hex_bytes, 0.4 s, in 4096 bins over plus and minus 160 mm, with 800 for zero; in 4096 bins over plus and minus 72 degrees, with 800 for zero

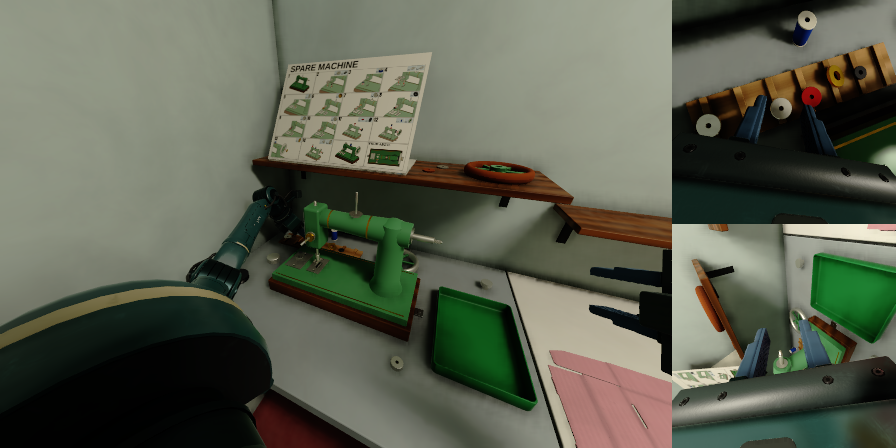R 334 202 205, 16 50 85, -8 86 -50, 37. L -112 412 703, 47 82 33, 57 0 -82, 42. Base. Head 44 27. Camera 1267, 0 46 89, 100 0 0

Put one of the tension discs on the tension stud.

800800800800800800AAD7E880383B7FF7FB7FA9E8800800800800800
